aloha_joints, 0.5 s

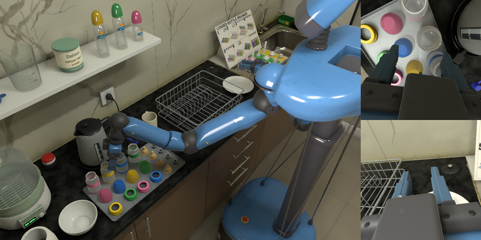R joints 23 -13 144 42 -57 -31, 498 -257 194, 97 20 -12, 20 -98 0, 36. L joints 51 52 73 -1 -108 4, 492 726 153, 17 24 -96, 82 -57 0, 74. Torso joints 590. Base. Camera -331 1143 1152, 52 -54 -66, -73 -69 -1
[0.885, 0.914, 1.276, -0.021, -1.889, 0.067, 0.79, 0.402, -0.233, 2.511, 0.732, -0.995, -0.536, 0.38, 0.590, 0.000, 0.000, 0.000]

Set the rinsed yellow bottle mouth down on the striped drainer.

[0.856, 0.931, 1.189, -0.029, -1.818, 0.094, 0.79, 0.403, -0.233, 2.509, 0.734, -0.995, -0.537, 0.38, 0.590, 0.000, 0.000, 0.000]
